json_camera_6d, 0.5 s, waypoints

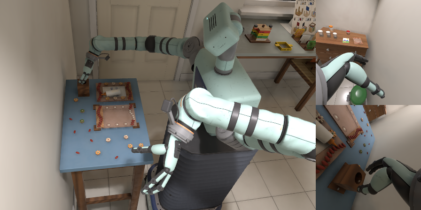R -397 -141 1381, -53 57 62, -7 70 -71, 46, tips 12 10 104, 18 69 105, 3 69 106. L -41 153 612, -89 39 22, -28 -87 41, 81, tips 13 10 103, 18 -89 104, 3 -89 105. Base. Camera 1023, 13 -70 -71
{"right": {"position": [-0.397, -0.141, 1.381], "rotation": [0.842, 0.423, 0.335, -0.073, 0.704, -0.706], "gripper": 0.046, "thumb": [0.012, 0.010, 0.104], "index": [0.018, 0.069, 0.105], "middle": [0.003, 0.069, 0.106]}, "left": {"position": [-0.041, 0.153, 0.612], "rotation": [-0.355, -0.303, -0.884, -0.279, -0.868, 0.410], "gripper": 0.081, "thumb": [0.013, 0.010, 0.103], "index": [0.018, -0.089, 0.104], "middle": [0.003, -0.089, 0.105]}, "base": [0.000, 0.000, 0.000]}

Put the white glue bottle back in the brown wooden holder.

{"right": {"position": [-0.389, -0.150, 1.371], "rotation": [0.842, 0.423, 0.335, -0.073, 0.704, -0.706], "gripper": 0.055, "thumb": [0.012, 0.005, 0.104], "index": [0.018, 0.074, 0.105], "middle": [0.003, 0.074, 0.105]}, "left": {"position": [-0.041, 0.153, 0.612], "rotation": [-0.355, -0.304, -0.884, -0.279, -0.868, 0.410], "gripper": 0.081, "thumb": [0.013, 0.010, 0.103], "index": [0.018, -0.089, 0.104], "middle": [0.003, -0.089, 0.105]}, "base": [0.000, 0.000, 0.000]}
